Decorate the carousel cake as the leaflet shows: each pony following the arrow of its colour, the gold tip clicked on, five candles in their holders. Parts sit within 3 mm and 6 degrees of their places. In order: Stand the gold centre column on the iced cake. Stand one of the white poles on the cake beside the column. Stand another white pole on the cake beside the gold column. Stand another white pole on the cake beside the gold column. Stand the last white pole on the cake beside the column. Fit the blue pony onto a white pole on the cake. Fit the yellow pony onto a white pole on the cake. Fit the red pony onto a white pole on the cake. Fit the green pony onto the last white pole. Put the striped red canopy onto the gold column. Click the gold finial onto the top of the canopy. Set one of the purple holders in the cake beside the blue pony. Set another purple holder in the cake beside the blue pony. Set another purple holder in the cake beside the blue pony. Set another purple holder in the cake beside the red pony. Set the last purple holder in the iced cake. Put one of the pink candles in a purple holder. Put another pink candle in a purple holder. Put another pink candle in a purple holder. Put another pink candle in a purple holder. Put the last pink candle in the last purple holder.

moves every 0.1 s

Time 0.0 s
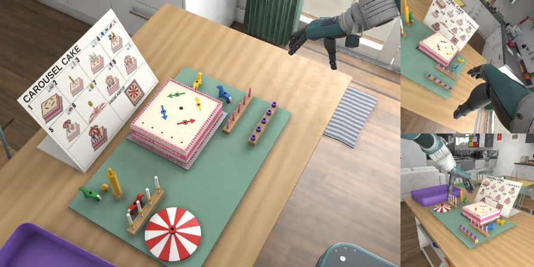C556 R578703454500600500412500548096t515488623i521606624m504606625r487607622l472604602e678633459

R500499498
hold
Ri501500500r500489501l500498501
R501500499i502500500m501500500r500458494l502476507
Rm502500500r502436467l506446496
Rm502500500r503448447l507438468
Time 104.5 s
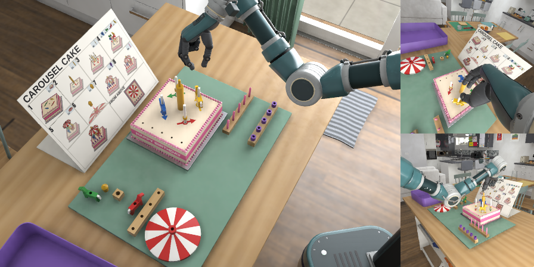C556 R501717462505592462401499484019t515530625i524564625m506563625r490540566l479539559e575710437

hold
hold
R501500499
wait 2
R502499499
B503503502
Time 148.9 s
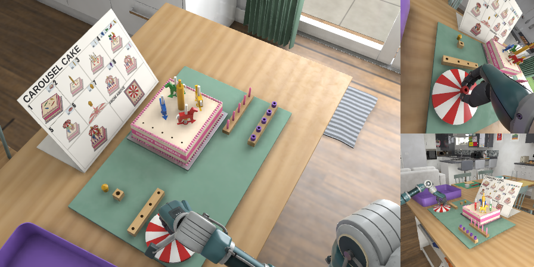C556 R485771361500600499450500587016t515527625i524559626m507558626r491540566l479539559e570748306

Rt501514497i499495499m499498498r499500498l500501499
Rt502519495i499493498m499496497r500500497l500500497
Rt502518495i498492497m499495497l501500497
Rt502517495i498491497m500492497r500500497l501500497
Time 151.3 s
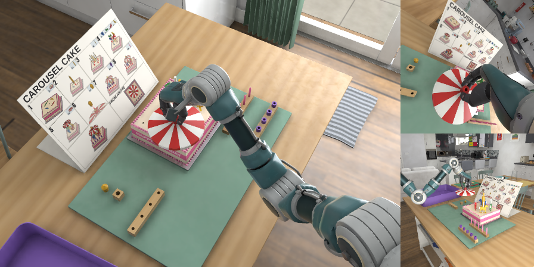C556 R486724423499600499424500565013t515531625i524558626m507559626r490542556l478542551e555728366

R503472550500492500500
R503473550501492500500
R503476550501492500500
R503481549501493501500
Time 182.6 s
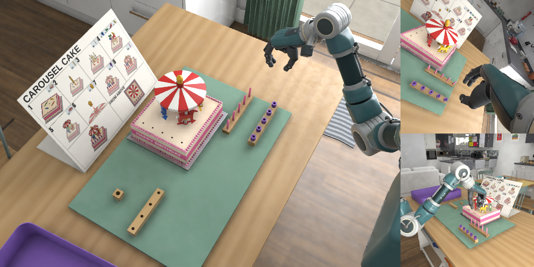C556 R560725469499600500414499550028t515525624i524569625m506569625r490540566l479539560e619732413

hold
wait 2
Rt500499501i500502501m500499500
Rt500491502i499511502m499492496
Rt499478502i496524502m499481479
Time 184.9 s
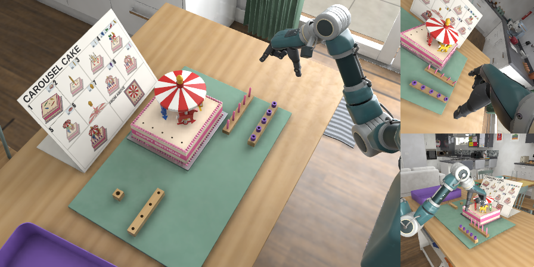C556 R560725469500600500414500550070t515488623i516603625m506544574r490540566l479539560e620733412

R503523499t500514502i499491501
R504538499t500516501i500488500
R504547499t500511500i500490500
R504553499t500509499i500491499
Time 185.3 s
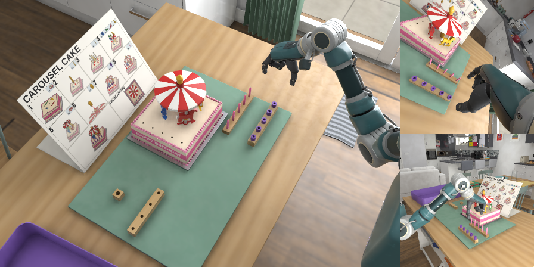C556 R561739469500600500414500550048t515504625i515591625m506544574r490540566l479539560e624737405

R504553499t500511500i500488500e508512474
R503549499501499500500t500513500i500488500e505510478
R502542498t500512500i500488500
R502532498t500509500i500488500
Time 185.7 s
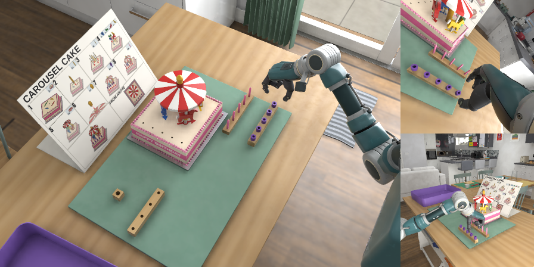C556 R562760469500600500413500550028t515517625i515577625m506544574r490540566l479539560e627741396

R501522499t500508500i500495500
R501511499t500503500i500495500
R500503499t500503500i500496500
Ri500497499
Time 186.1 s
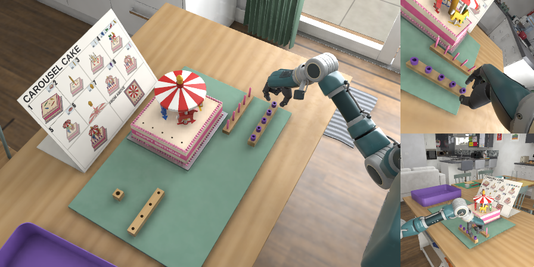C556 R562766470500600500413500550018t515523625i515570626m506543574r490540566l479539560e628742394

Rt501511497i501489497m500500498r500500499l500500498
R500500499t500502500i500498500m500501500r499500500l500500499
R500504501t501509498i501492499m500500499r500500499l500500499
R500508502t499496501i499504501m500500501r500500501l500500501
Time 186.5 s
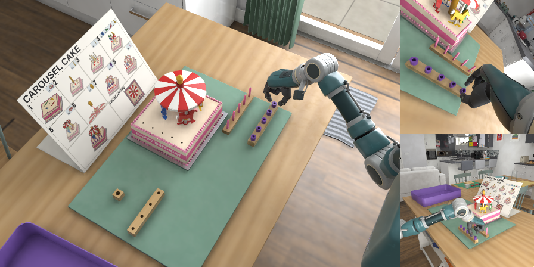C556 R562767470500600501413499550009t515529624i516564625m506544573r490540565l479539559e627742394

R501510502
R501510500
hold
hold
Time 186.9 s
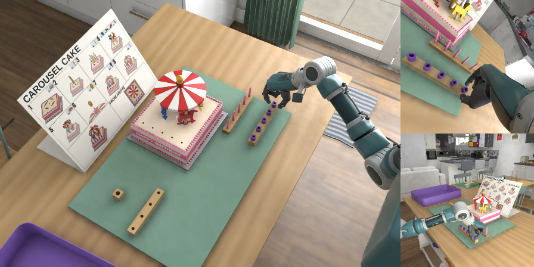C556 R562771471500600500413499550014t515526624i515566625m506544574r490540566l479539559e627742393

hold
hold
R500500499t500505500i500497500
hold
Rt500505500
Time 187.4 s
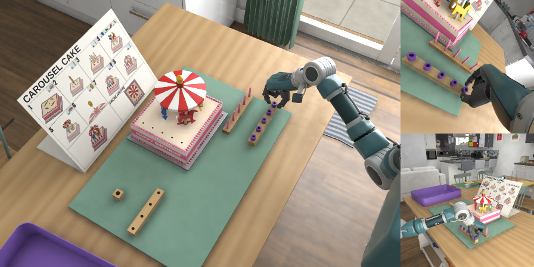C556 R562771471500600500413499550009t515530624i515564625m506544574r490540566l479539560e627742393

Rt500504500i500497500
Rt500503500
Rt500504500i500497500
Rt500504500i500497500
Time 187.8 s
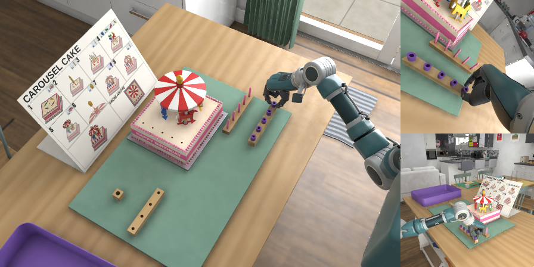C556 R562771471500600501413499550005t515533624i515562625m506544574r490540566l479539560e627742393

Rt500499500i500496500
Rt500503499i500498499
Rt501508497i501494498m500500497r500500497l500500498
Rt501512496i501493497l501500497
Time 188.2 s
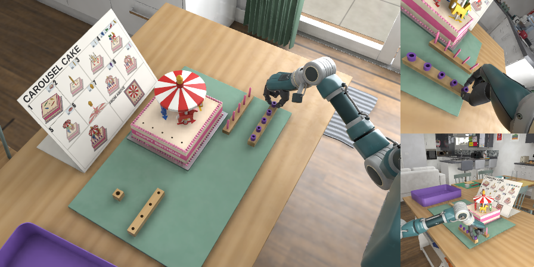C556 R562771471500600500413499550003t515534624i516561625m506544573r490540565l478539558e627742393

Ri501492498m500500497r500500497
Rm500500497r500500497l501501497
Rt501505499i501495499m500500497r500500497
Rt500503499i500497499m500500497r500500497l500500498
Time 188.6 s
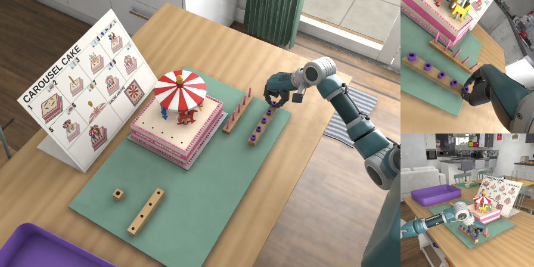C556 R562771471500600501413499550003t515534624i516561625m506544569r490540561l479540555e627742393

Rm500500497r500501498l500500498
Rt500504499l500501499
R500492499
R500480498
R498465498
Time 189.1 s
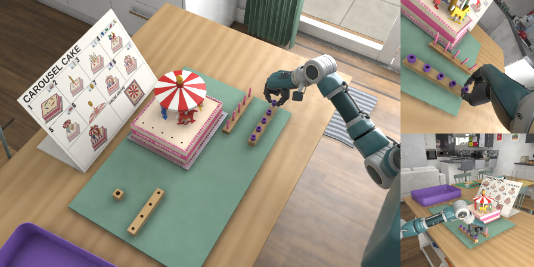C556 R562767471500600501413499550003t515534624i515561625m506544567r490541559l479541554e627742394

R495453497
R487448496e485492520
R478450494
R468456491t501505499i501495499
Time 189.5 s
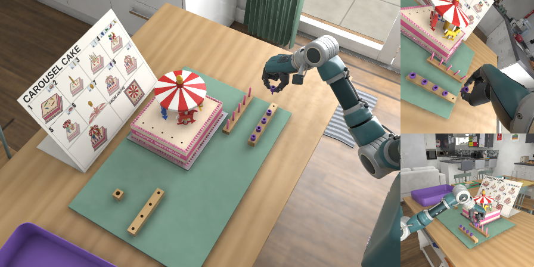C556 R557748469499600501413499550003t515534624i515561625m506544567r490541560l479541554e622739401

R461463489t501504499i501496499
R456469487
R452475486t500504499
R450479485
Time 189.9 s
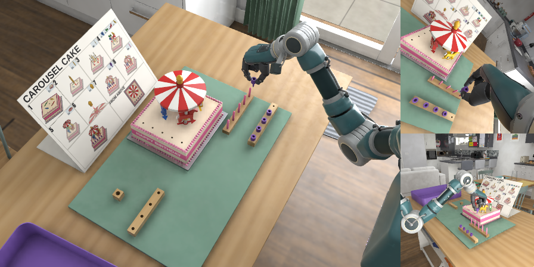C556 R540735465500600501413500550003t515534624i516561625m506544567r490541560l479541554e609735408

R450481485
R450481485500501501500
R449482485
R449482485
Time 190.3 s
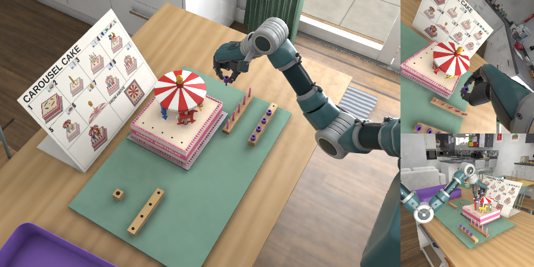C556 R518727459500600500414500550003t515534624i516561625m506544567r490541560l479541554e593729410

R449482485
R450481486
R450481485e467475505
R450481485t501505499i500495499e469472507
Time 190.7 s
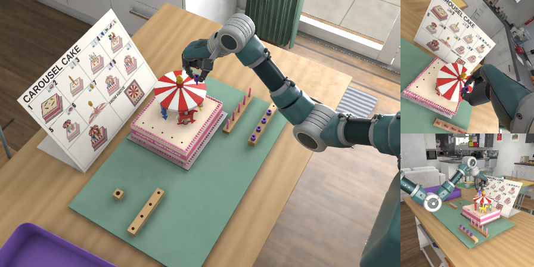C556 R497720453500600500414500550003t515534624i516561625m506544567r490541560l479541554e577720410

R450482486t501507498i500494498m500500499r499501499l500500499e473468510
R449484485t501508498i501493498m500501498r499501498e475465511
R449487485t501509497i501492497m500501498l500500498e475462509
R452495486t501510497i501491497m500501498r500501498e475466503
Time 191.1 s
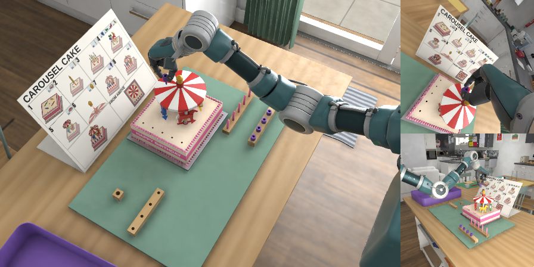C556 R476713447500600500413500550003t515535624i516560625m507545565r490542558l478541553e566706414

R457506488i501490497m500500498r500501498l500501498
R466521490
R475535491r500501499
R485546494
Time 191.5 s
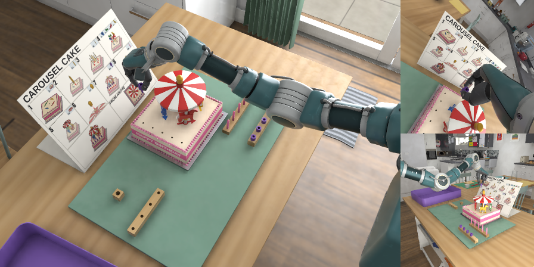C556 R460720443500600500414500550002t515535624i516560625m507545563r490543556l478542551e558699410

R494554496
R499553497
R501548498
R501538498
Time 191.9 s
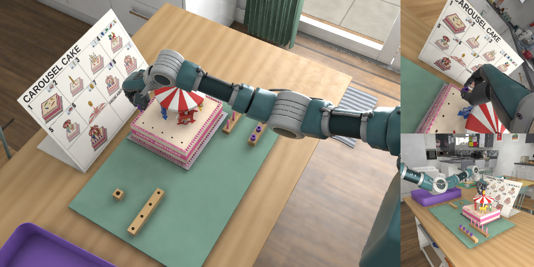C556 R458741443500600500414500550002t515535624i516560625m507545563r490543556l478542551e559705407

R502529498501500500500t500506498i501494498
R501517498t500503499i500497499m500500501r500500501l501499501
R501508498m500500502r500499502l501499502
Rm500499503
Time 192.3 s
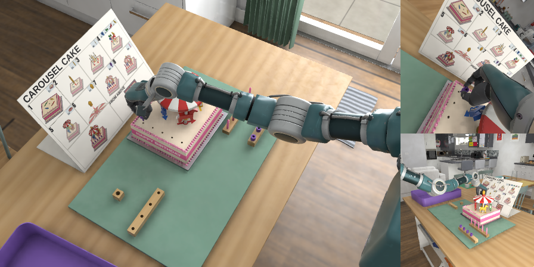C556 R458750443500600500414500550003t515534624i516561625m507545564r490543557l478541552e559707405

Rr500499502l500499502
hold
R501499499501500501500
R501501499502500503500
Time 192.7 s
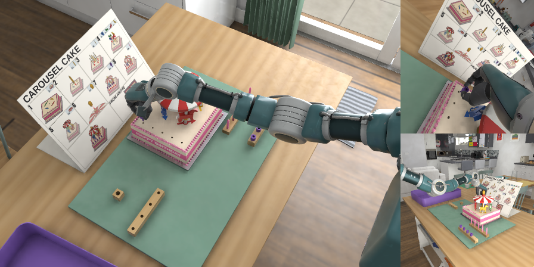C556 R458750443499600501414498550003t515534624i515561625m507544566r490542559l478540554e560708405

R501503498502500504500
R501505498
R500505498
R500505498
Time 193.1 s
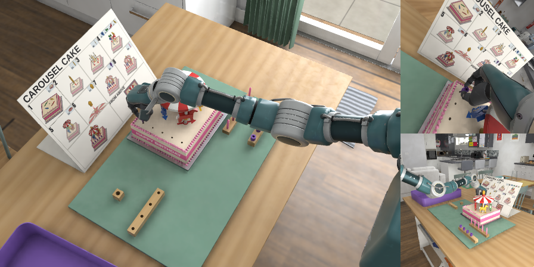C556 R458752443496600502414495550003t515534624i515561625m507544566r490542559l478540554e561710405

R500503498
hold
R501501499
R501501499
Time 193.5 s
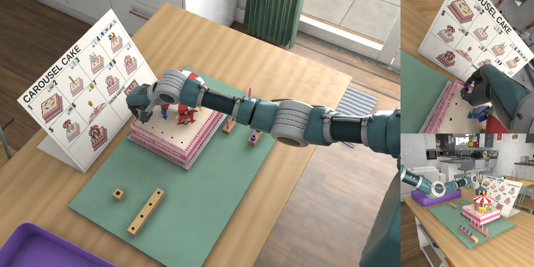C556 R458753443496600502414495550003t515534624i515561625m507544566r490542559l478540554e561710404

R501501498
R501501498
R501502498
R501502499
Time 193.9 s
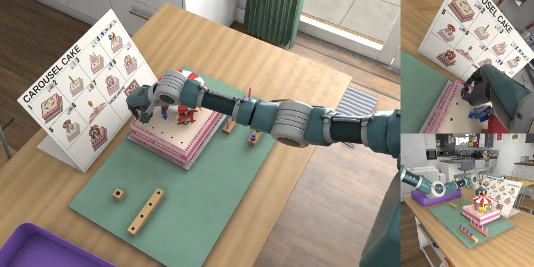C556 R458754443496600502414495550003t515534624i515561625m507544566r490542559l478540554e561710404

R500502499
R500502498
R501503498
R501504498
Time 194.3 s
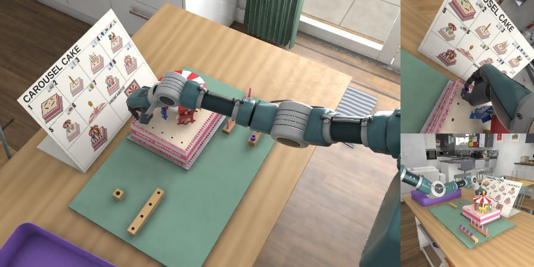C556 R458756443496600502414495550003t515534624i515561625m507544566r490542559l478540554e561710404

R501505499
R501504499
R501503499
R501502498
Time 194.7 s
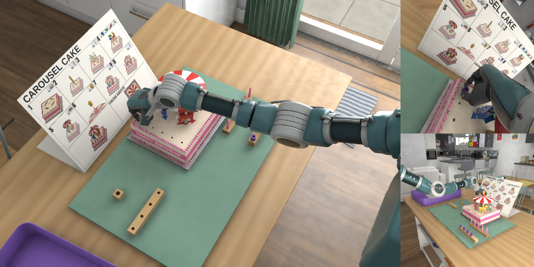C556 R458758443496600502414495550003t515534624i515561625m507544566r490542559l478540554e561710404

R501502498
hold
hold
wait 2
Rt500502500i500498500
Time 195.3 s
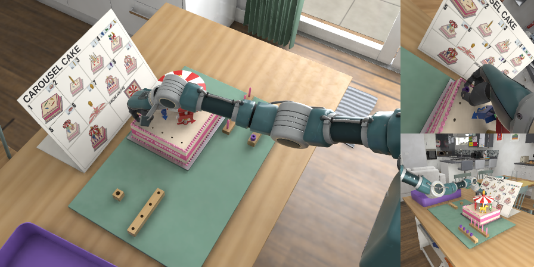C556 R458758443496600502414495550003t515535624i516561625m507544566r490542559l478540554e561711404

Rt500499500i500500501
Ri500501500
Rt500498500i500502499
Rt500497500i500502499
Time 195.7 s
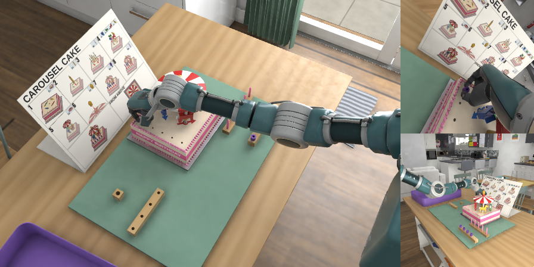C556 R458758443496600502414495550004t515534624i516562625m507544566r490542559l478540554e561711404

Rt500496500i500503500
Rt500495500i500503500
Rt500495500
hold
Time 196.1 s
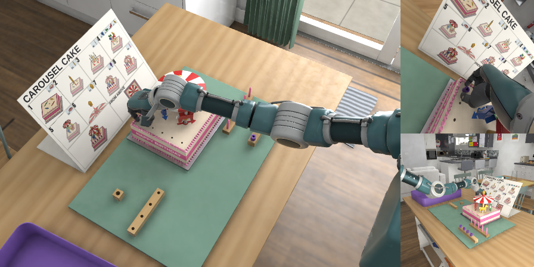C556 R458758443496600502414495550010t515529624i516565625m507544566r490542559l478540554e561711404

hold
R500492498
R500478498
R500462498m500500502r500500502l500500502
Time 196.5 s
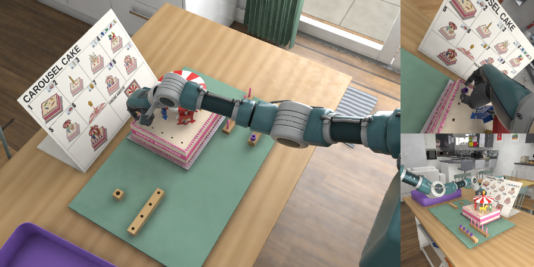C556 R458755443496600502414495550012t515527624i516565625m507544566r490542559l478540554e561710404

R500450499i499501501r500500503l501498503
R502443499t500499501m500500502r500501503l501498503
R504441499m500500502r500500502l501499503
R511446500500500499500i500501500m500500502r500500502
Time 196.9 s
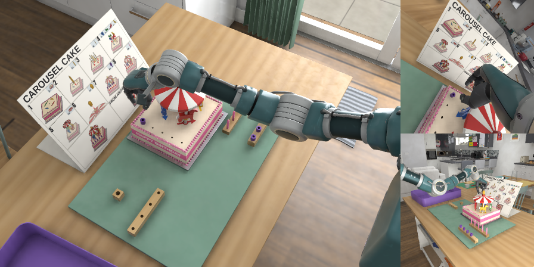C556 R459733443495600502414495550014t515526624i515567626m507544568r490542562l479538557e560707407

R520453503m500500502
R533465505501501498500m500500502r500500502l500500501e517500521
R544477507502501498500m499500502l500500501e528508524
R551491508502500497500i500499500m499500502r500499501
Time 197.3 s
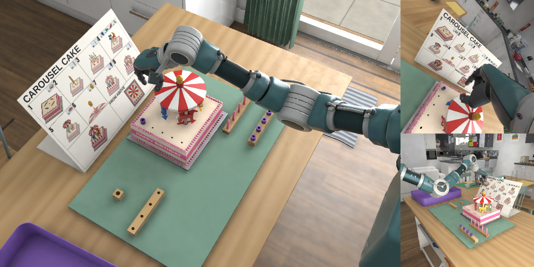C556 R471718445497600505414495551014t515526625i515568626m507543571r490542564l479539559e567707415

R554502508502499497500m500500502r500499501
R555509508502500497500m500500502
R556511508502500497500m500500502r500499501
R556512509502500496500m500500502l500500501
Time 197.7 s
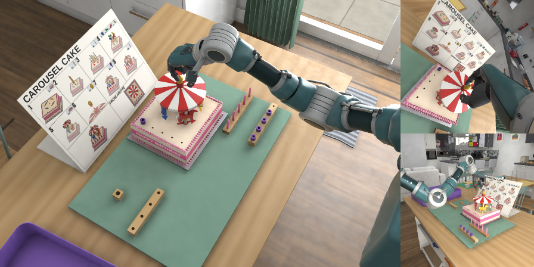C556 R494720450500600508414496551014t515526625i515567626m506543573r490541565l479539559e584716421

R557512509502500496500
R556512509502500497500
R556512508502500497500
R556511509502500497500
